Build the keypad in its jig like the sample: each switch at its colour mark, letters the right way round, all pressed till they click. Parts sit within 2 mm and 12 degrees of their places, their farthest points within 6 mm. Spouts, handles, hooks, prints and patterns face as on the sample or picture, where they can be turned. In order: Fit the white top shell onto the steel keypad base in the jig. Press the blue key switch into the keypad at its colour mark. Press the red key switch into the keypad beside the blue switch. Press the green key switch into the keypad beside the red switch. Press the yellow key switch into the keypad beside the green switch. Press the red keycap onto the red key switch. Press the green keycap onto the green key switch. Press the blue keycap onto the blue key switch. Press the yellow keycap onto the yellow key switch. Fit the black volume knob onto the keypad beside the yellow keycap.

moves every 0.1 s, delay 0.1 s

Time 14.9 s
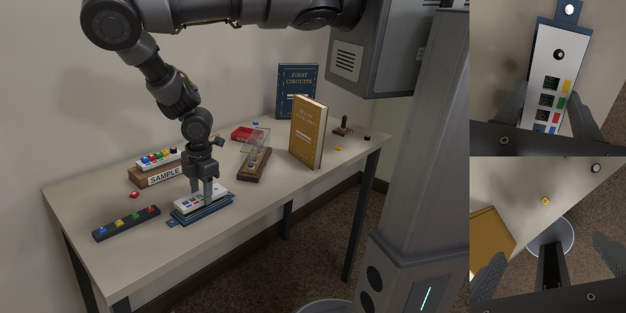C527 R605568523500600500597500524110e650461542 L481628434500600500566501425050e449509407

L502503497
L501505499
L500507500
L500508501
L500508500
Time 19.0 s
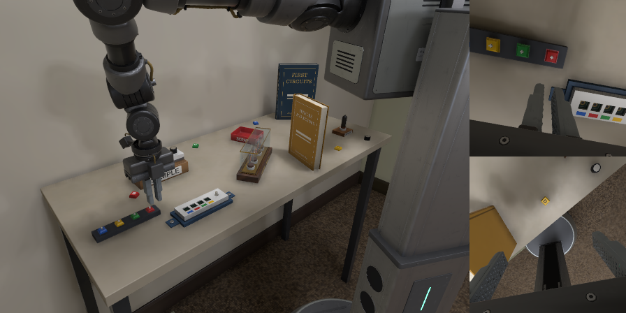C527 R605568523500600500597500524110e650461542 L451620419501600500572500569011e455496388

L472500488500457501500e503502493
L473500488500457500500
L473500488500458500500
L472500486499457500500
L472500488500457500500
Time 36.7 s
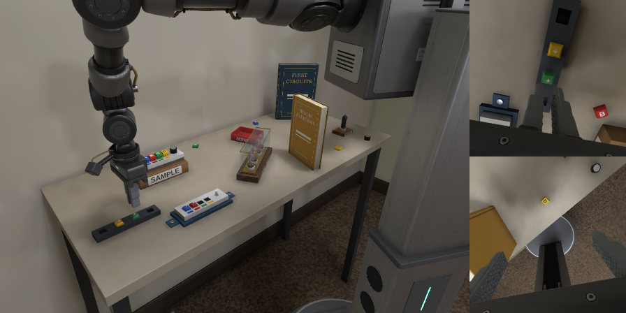C527 R605568523500600500597500524110e650461542 L439623419500600500434500575011e453498392

hold
L501500500
hold
hold
L500505500
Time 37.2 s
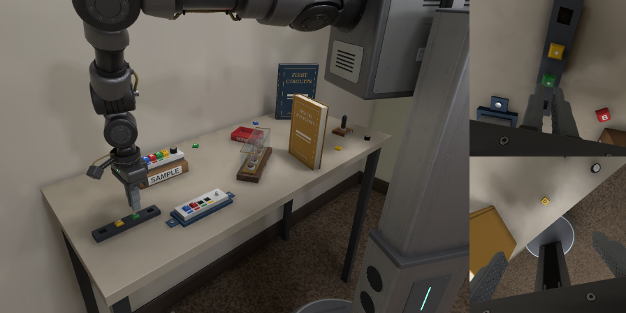C527 R605568523500600500597500524110e650461542 L439625419500600500434500575011e453499394

L500511500
L500513501
L500512500
L500508500
L501504499
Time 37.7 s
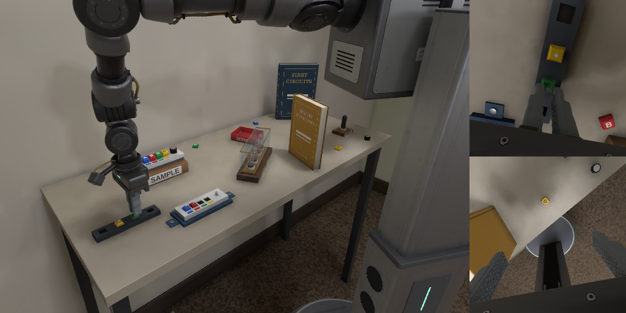C527 R605568523500600500597500524110e650461542 L439630419500600500434500575011e451502397

L500501500
hold
hold
L500500500500500500489
hold
hold
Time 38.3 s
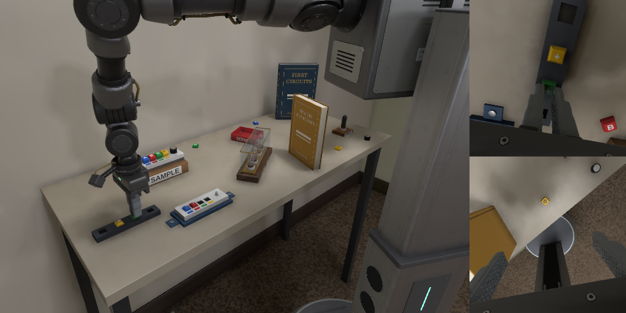C527 R605568523500600500597500524110e650461542 L439630419500600500434500575011e451503398

hold
hold
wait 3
L501495500
L501488500
L501475500
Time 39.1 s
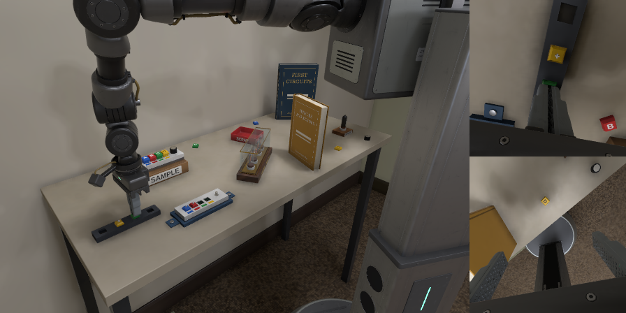C527 R605568523500600500597500524110e650461542 L439629419500600500434500575003e451503398

L504466501e510483475
L514467504e511484474
L527477508
L542488512
L552496516
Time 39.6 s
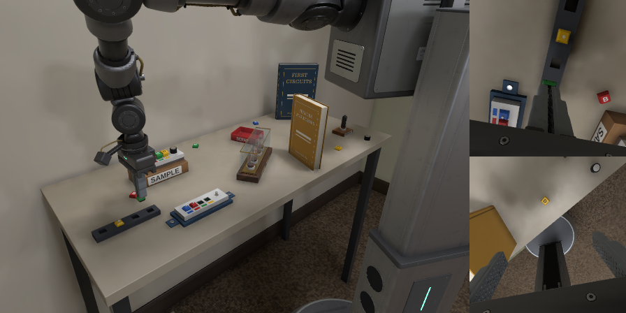C527 R605568523500600500597500524110e650461542 L444617421500600501434499575003e455496388

L559500519
L561501519500501499500
L557501516
L549503514
L534512510
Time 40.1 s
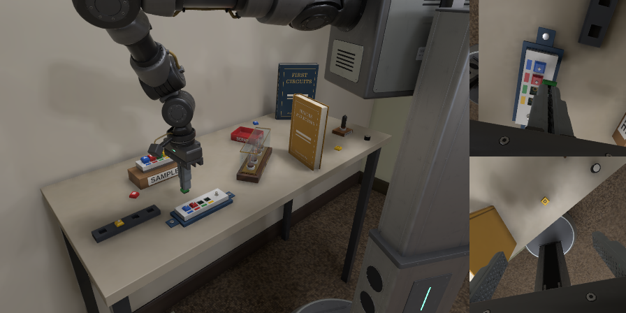C527 R605568523500600500597500524110e650461542 L474616430500600500434500575003e453498393

L519521506500500500500
L507522502
L502518500
L500509500
hold
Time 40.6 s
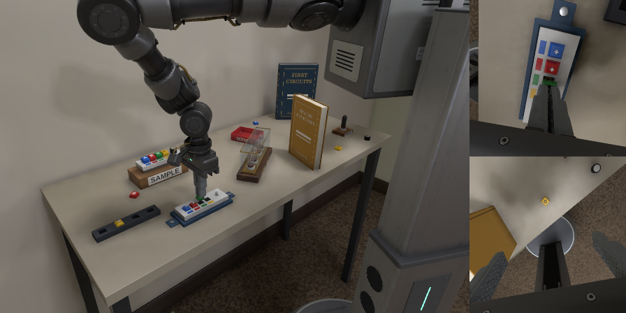C527 R605568523500600500597500524110e650461542 L480625433500600500434500575003e450506404

hold
hold
hold
L499503500
L499506500500499500500
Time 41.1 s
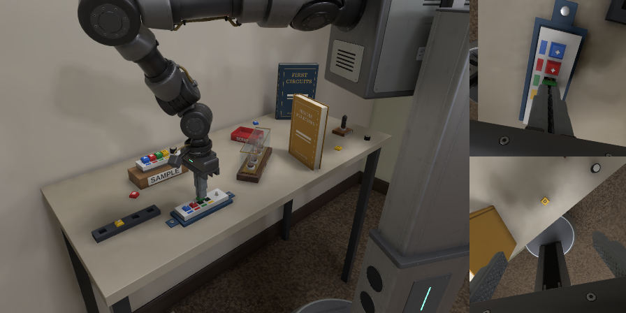C527 R605568523500600500597500524110e650461542 L481625433500600500434500575003e449507404

L500507500
L500506500
hold
L500502500
hold
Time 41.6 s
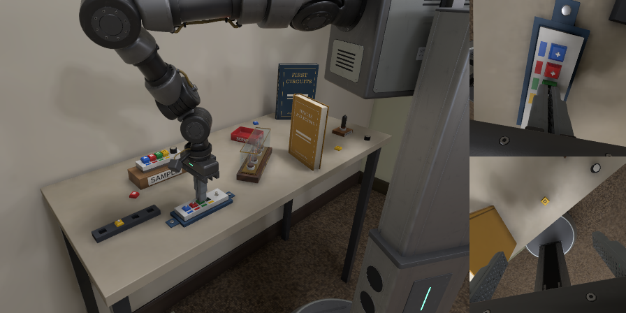C527 R605568523500600500597500524110e650461542 L481628433500600500434500575003e449508406

hold
hold
L500502500
L500504500
L500506500
L500507500
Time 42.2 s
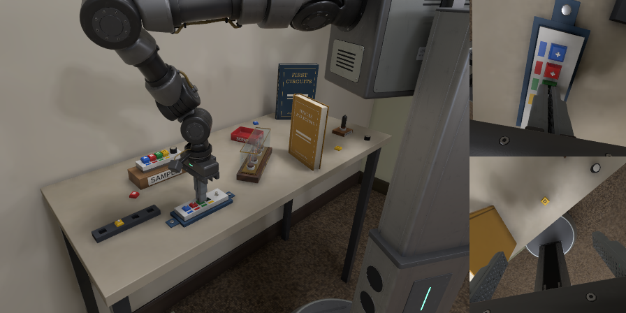C527 R605568523500600500597500524110e650461542 L481628433500600500434500575003e449509406

L500508500
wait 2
L500504500
L500501499500500499511
L500500499
hold
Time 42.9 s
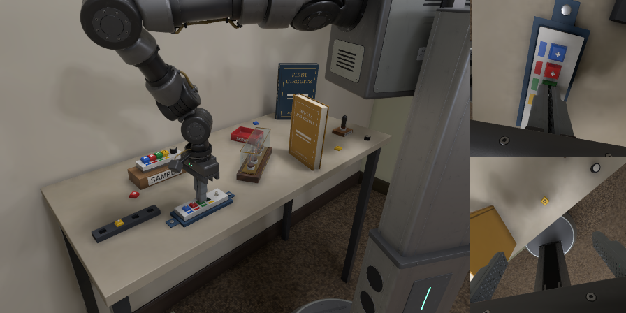C527 R605568523500600500597500524110e650461542 L480628433500600500434500575003e449509406

hold
hold
hold
hold
hold
L500494500500500500497
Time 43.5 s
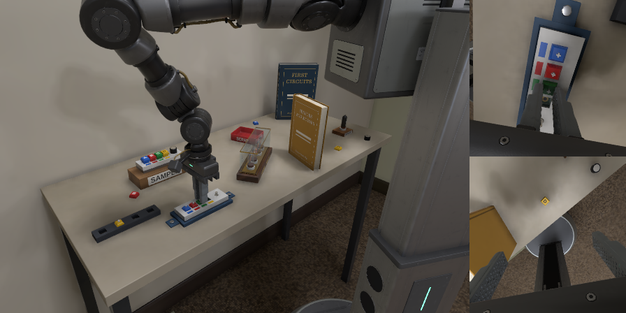C527 R605568523500600500597500524110e650461542 L480628432500600500434500575014e449509406

L500488500
L495480498
L488478495e506482474
L473483489e509481469
L459493484
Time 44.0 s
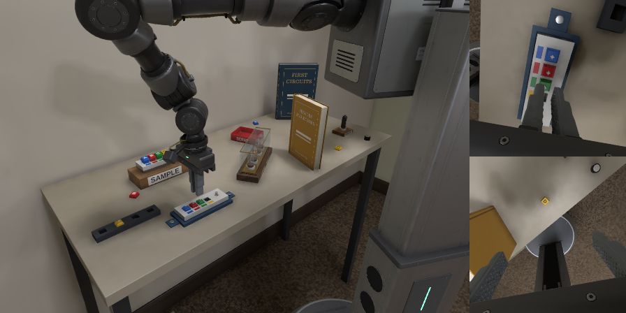C527 R605568523500600500597500524110e650461542 L477621431500600500434500575011e450504400

L447499478
L441500477
L439500476
L439500476
L443500478e502500495
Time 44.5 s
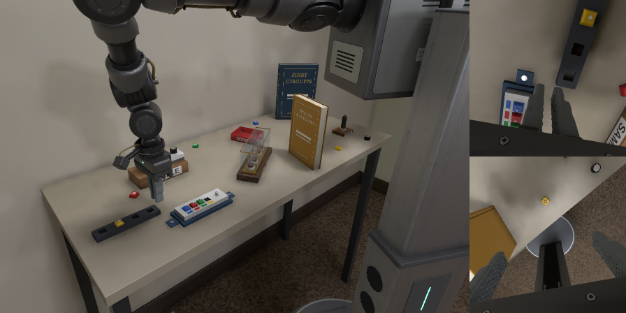C527 R605568523500600500597500524110e650461542 L451620420501600500434500575011e455496390

L448500480
L461503485
L476508490
L490512496
L497512499
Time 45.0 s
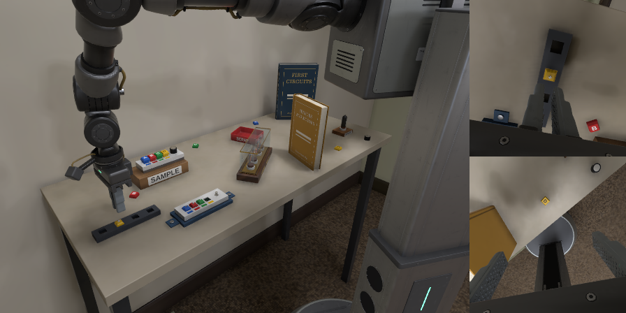C527 R605568523500600500597500524110e650461542 L431622412501600500434500575011e454497390

L500508500
L501504500
hold
L500500500
hold
L500502500
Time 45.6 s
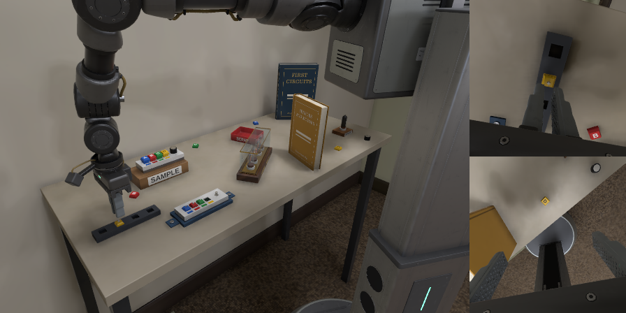C527 R605568523500600500597500524110e650461542 L431625412500600500434500575011e453499393

L501508500
L501512500
L500513500
L500510500
hold
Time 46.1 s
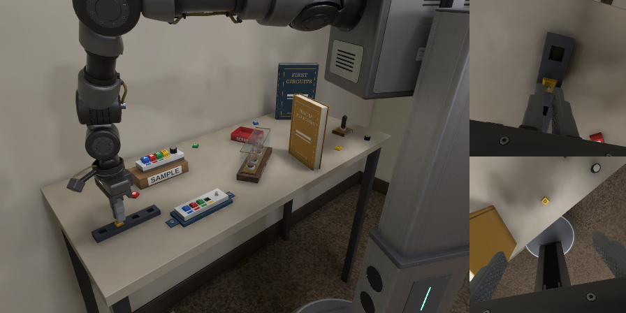C527 R605568523500600500597500524110e650461542 L431629412500600500434500575011e452502396

L501502500
hold
L500500500500500500489
hold
L500500500
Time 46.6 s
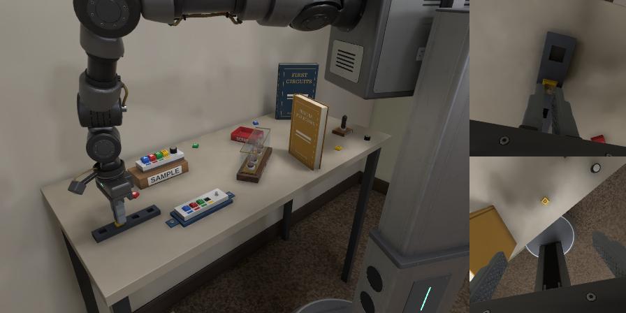C527 R605568523500600500597500524110e650461542 L431630412500600500434500575006e451503397

hold
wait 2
L500495500
L500488500
L501474500
L505465502
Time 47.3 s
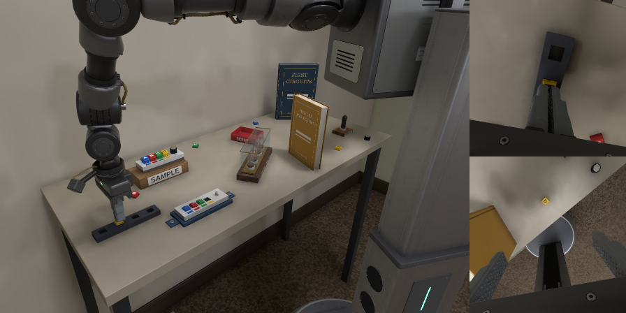C527 R605568523500600500597500524110e650461542 L431628412500600500434500575003e452501396

L515467506
L528478512e509487482
L543490518e505495490
L554497524e501500498
L559499526e497503506
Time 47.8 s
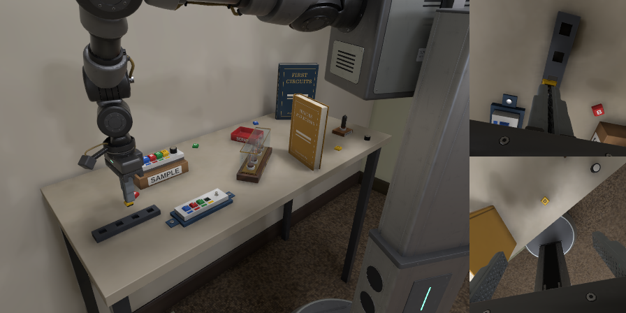C527 R605568523500600500597500524110e650461542 L440616416500600500434500575003e456494386

L561500527e495507509
L561500526
L560500526
L556501524
L549503521
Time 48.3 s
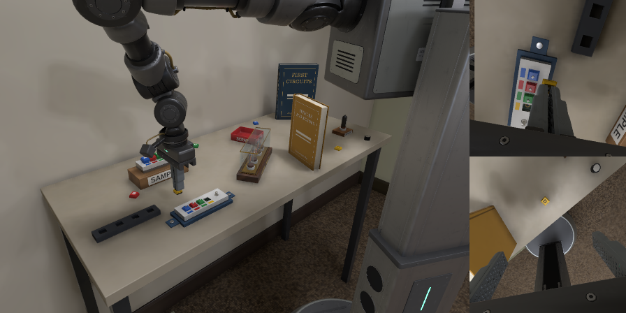C527 R605568523500600500597500524110e650461542 L470616430500600500434500575003e453498392

L535512515
L520520508
L509522503
L502518500
L500510500
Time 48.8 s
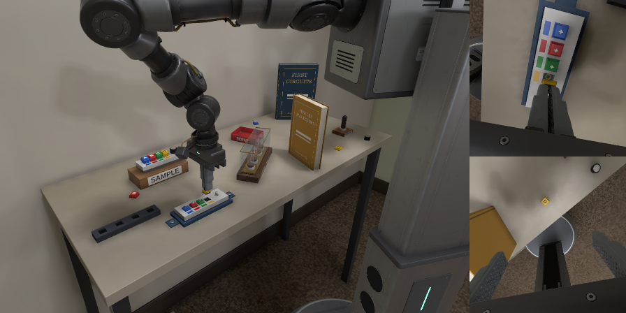C527 R605568523500600500597500524110e650461542 L485622436500600500434500575003e449508407

hold
hold
hold
L501502500500501500500
L500505500500502500500
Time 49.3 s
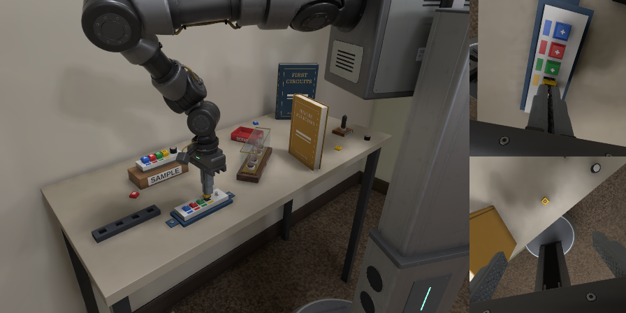C527 R605568523500600500597500524110e650461542 L485625436500600500434500575003e449510408

L500507499500502500500
L500506500
L500504500
hold
hold
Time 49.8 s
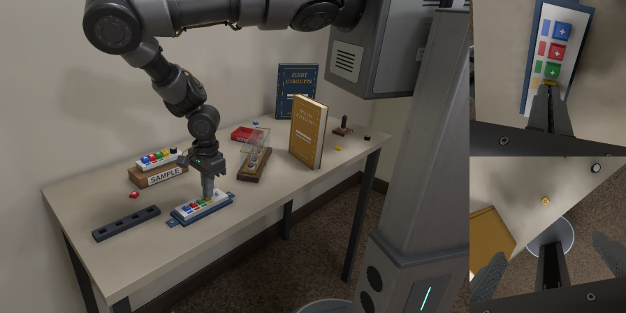C527 R605568523500600500597500524110e650461542 L485627436500600500435500576003e448511410

hold
L500502500
L500504500
L500506500
L500507500
hold
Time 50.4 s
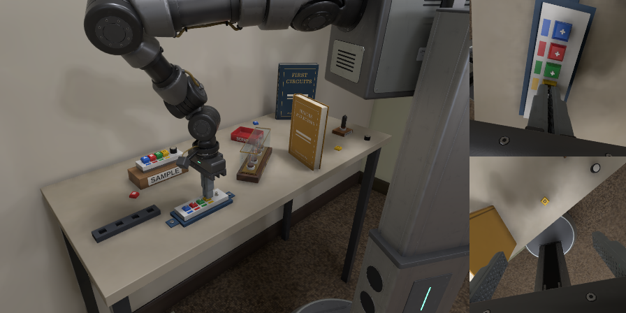C527 R605568523500600500597500524110e650461542 L485628436500600500435500576003e448512410

hold
hold
L500504500
L500501500500500499511
hold
L500500500
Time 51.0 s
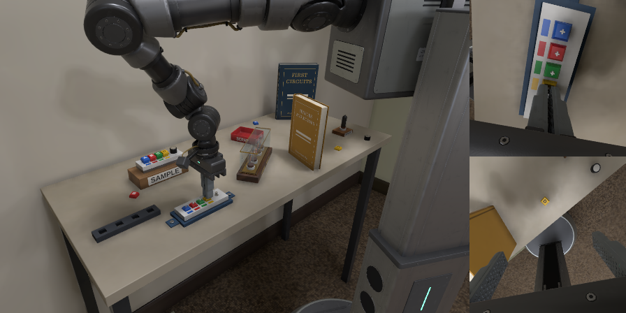C527 R605568523500600500597500524110e650461542 L485628436500600500435500576007e448512410

hold
L501499500
hold
hold
hold
L500494500500500500515
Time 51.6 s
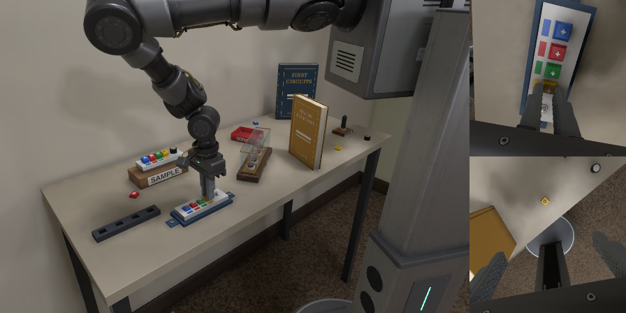C527 R605568523500600500597500524110e650461542 L485628436501600500435500576014e448512410

L499487500500501500500
L494480502500504500500
L484478503500508500500
L467484507500515499500
L451494510500523499500
